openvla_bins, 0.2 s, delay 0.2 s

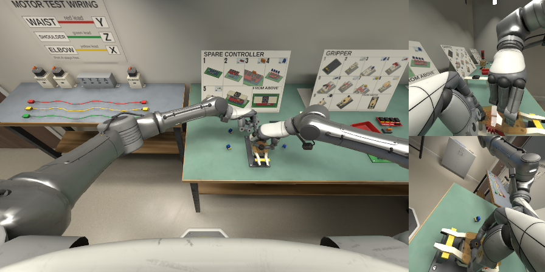R 243 47 717, -3 57 82, -96 -24 14, 9, tips 17 33 122, 18 68 123, 7 47 73, -11 44 65. L 224 -19 745, 51 76 40, -82 57 -2, 0, tips 23 -48 87, 18 -54 135, 7 -47 80, -11 -43 71. Base. Head 0 55. Camera 1530, 0 -57 -82

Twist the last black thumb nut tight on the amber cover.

128 128 128 129 167 183 0 128 128 128 128 128 128 128 128 127 128 128 128 128 128 128 128 128 128 0 128 128 128 128 128 128 128 128 128 128 128 128 128 128 128 128 128
